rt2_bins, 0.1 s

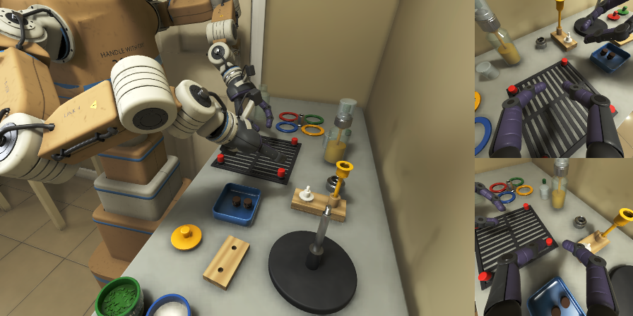R 561 -243 106, 53 59 -60, 75 -67 0, 27, tips 0 -22 146, 0 22 147. L 515 -97 94, 61 -51 -60, -64 -77 0, 26, tips 0 22 146, 0 -21 147. Camera 590 -701 398, -19 80 -56, 97 23 0

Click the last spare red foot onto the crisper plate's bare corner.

1 128 128 128 128 128 128 201 128 128 128 128 128 128 128 128 128 128 128 128 202 128 128 128 128 128 128
